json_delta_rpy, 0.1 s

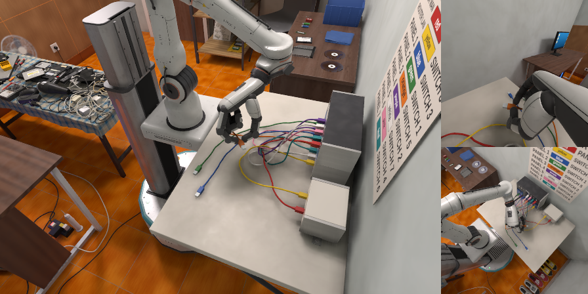R 383 -220 131, 23 -47 -85, -84 -54 7, 0, tips 24 52 154, 26 81 156, 9 64 89, -14 60 80, -31 60 72. Base. Camera 557 -735 698, -29 62 -73, 93 37 -5

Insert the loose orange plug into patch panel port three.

{"arm": {"position": {"x": 4.3, "y": 19.9, "z": 1.3}, "rotation": {"roll": 0.0, "pitch": 0.0, "yaw": 4.1}}}
